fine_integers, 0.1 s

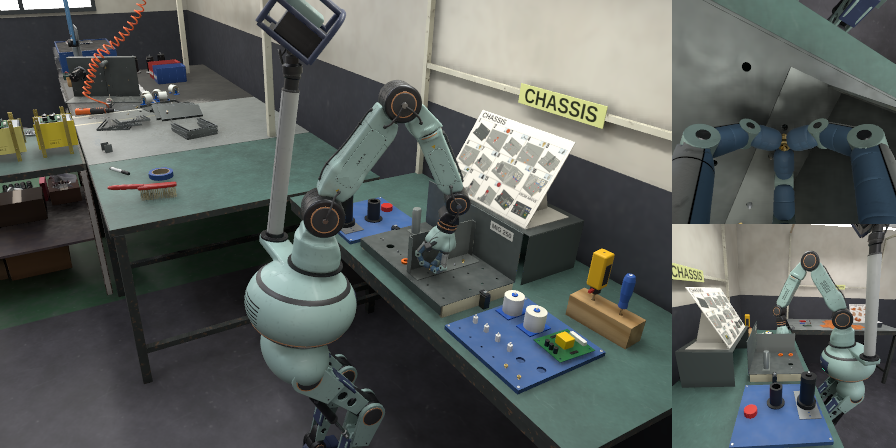R 300 -91 51, -18 15 -97, 9 99 13, 7, tips 0 -11 132, 10 6 132, -10 6 132. Base. Camera -631 -1295 961, 40 80 -45, 90 -44 0
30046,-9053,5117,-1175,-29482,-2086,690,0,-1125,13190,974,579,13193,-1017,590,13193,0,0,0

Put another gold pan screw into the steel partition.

30004,-9031,4916,-1172,-29488,-2088,0,0,-968,13097,616,376,13005,-650,393,13008,1,-5,-1
